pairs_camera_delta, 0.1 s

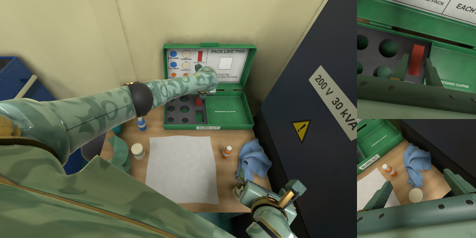R 247 190 484, 36 -14 92, 87 40 -28, 110. L 103 -118 802, 0 13 99, 100 0 0, 34. Base. Head 29 54. Camera 662, 0 -58 -81

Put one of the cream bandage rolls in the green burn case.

R: position x=+0 y=+0 z=+0 | L: position x=-3 y=-3 z=-23 rotation rx=-0.1 ry=+0.0 rz=-0.1 grip=+8 | base forward=+0 left=+0 turn_left=+0.0 | head pan=-0.2 tilt=+0.0
